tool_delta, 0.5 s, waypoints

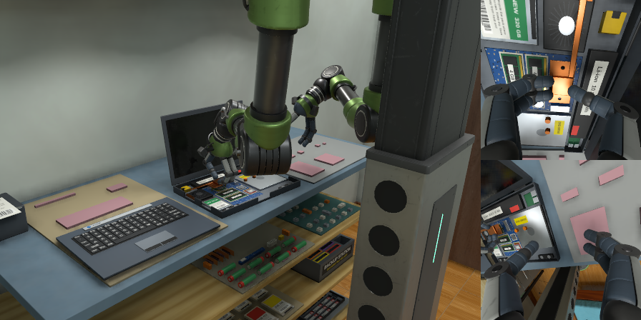R 187 471 1428, -31 95 -6, 80 30 52, 70, tips 0 -44 146, 12 43 147, -12 43 147. L -55 561 1273, -1 100 -2, -68 1 73, 19, tips 0 18 129, 12 -18 131, -12 -18 131. Base. Camera 1441, 1 36 93, 100 -2 0

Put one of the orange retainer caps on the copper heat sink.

R500500500500500500501t500500500i500500500m500500500 L500500509501500500485t500493497i500505497m500506497 B500500500
